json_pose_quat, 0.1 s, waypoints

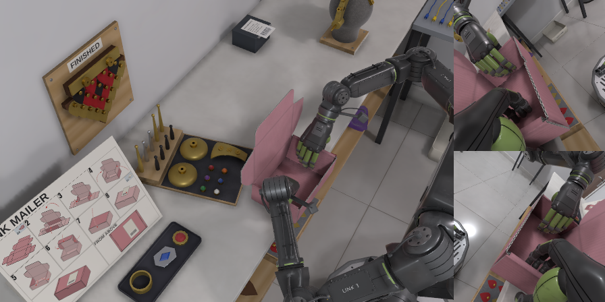R 425 -96 33, 0 -2 -100, 5 100 -2, 47, tips 15 18 124, 21 79 125, 4 81 125, -13 77 122, -27 79 109. L 431 105 20, 9 7 -99, -4 100 6, 58, tips 14 -10 124, 20 -83 125, 4 -82 125, -12 -78 122, -27 -80 109. Base. Camera 147 877 1262, 34 -54 -77, -85 -53 0
{"right": {"position": [0.425, -0.096, 0.033], "rotation": [0.001, -0.024, -1.000, 0.009], "gripper": 0.047, "thumb": [0.015, 0.018, 0.124], "index": [0.021, 0.079, 0.125], "middle": [0.004, 0.081, 0.125], "ring": [-0.013, 0.077, 0.122], "little": [-0.027, 0.079, 0.109]}, "left": {"position": [0.431, 0.105, 0.020], "rotation": [0.047, -0.018, 0.998, 0.032], "gripper": 0.058, "thumb": [0.014, -0.010, 0.124], "index": [0.020, -0.083, 0.125], "middle": [0.004, -0.082, 0.125], "ring": [-0.012, -0.078, 0.122], "little": [-0.027, -0.080, 0.109]}, "base": [0.000, 0.000, 0.000]}

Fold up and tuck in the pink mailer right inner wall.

{"right": {"position": [0.426, -0.099, 0.029], "rotation": [0.001, -0.025, -1.000, 0.006], "gripper": 0.037, "thumb": [0.016, 0.024, 0.123], "index": [0.021, 0.075, 0.125], "middle": [0.004, 0.078, 0.125], "little": [-0.027, 0.076, 0.109]}, "left": {"position": [0.429, 0.108, 0.008], "rotation": [0.043, -0.016, 0.998, 0.047], "gripper": 0.056, "thumb": [0.015, -0.012, 0.124], "index": [0.021, -0.083, 0.126], "middle": [0.004, -0.083, 0.125], "ring": [-0.012, -0.077, 0.122]}, "base": [0.000, 0.000, 0.001]}
